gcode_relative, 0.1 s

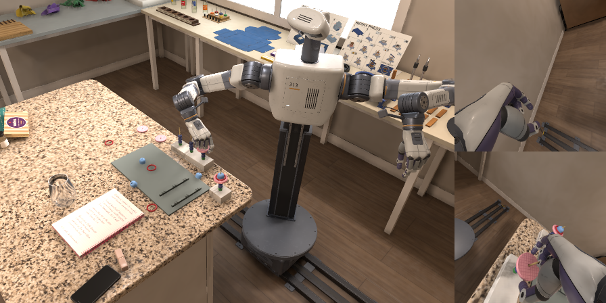R 311 -389 98, 1 -1 -100, 55 83 -1, 39, tips 15 10 117, 15 84 118, 6 43 71, -10 40 61, -22 40 55. L 490 350 281, 0 0 -100, -97 -25 0, 14, tips 15 -26 125, 15 -67 125, 6 -43 74, -10 -40 66, -21 -39 60. Base. Camera 1521 -50 1072, -77 -15 -62, -21 98 3

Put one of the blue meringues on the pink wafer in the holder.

T1 G91 G1 X2.5 Y0.3 Z11.8 A-0.2 B-0.1 C0.5 S28.1
T1 M100 (thumb) 1.1 5.7 -5.4
T1 M100 (index) 0.5 -5.5 -5.4
T1 M100 (middle) 0.0 -0.4 0.9
T1 M100 (ring) 0.0 -0.2 1.3
T1 M100 (little) 0.1 0.1 1.0
T2 G91 G1 X0.0 Y0.0 Z0.0 A0.0 B0.0 C0.0 S14.0
